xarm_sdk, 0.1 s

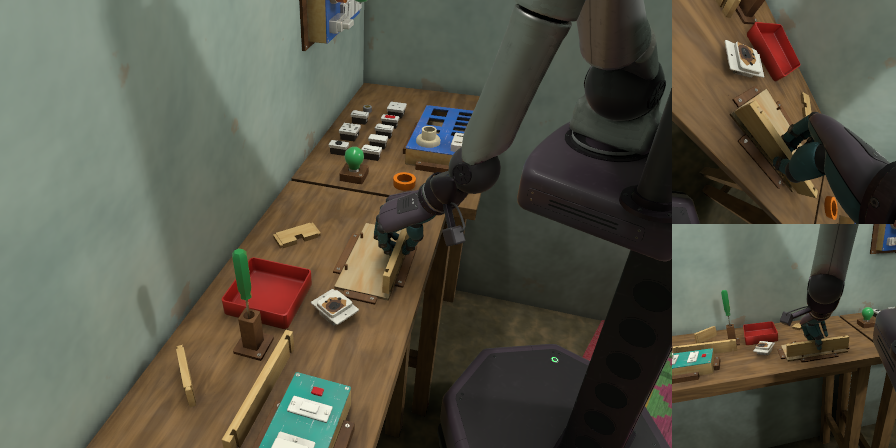R 300 295 42, 13 -27 -95, 84 54 -4, 7, tips 16 36 124, 21 59 125, 5 56 125, -12 53 122, -28 55 110. Camera -138 954 682, 54 -60 -60, -75 -66 -2
arm.set_servo_cartesian([299.8, 295.3, 41.7, -177.6, 17.6, 123.7])
arm.set_gripper_position(58)
arm.move_thumb(15.9, 36.1, 124.2)
arm.move_index(21.4, 58.9, 125.2)
arm.move_middle(4.7, 56.4, 124.9)
arm.move_ring(-12.3, 53.4, 121.8)
arm.move_little(-27.6, 54.5, 109.6)

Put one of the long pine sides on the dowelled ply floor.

arm.set_servo_cartesian([299.4, 294.9, 36.7, -177.6, 17.6, 123.7])
arm.set_gripper_position(0)
arm.move_thumb(15.1, 56.1, 116.3)
arm.move_index(20.0, 47.0, 121.2)
arm.move_middle(4.8, 50.4, 122.0)
arm.move_ring(-11.9, 51.1, 120.6)
arm.move_little(-27.5, 54.6, 109.6)
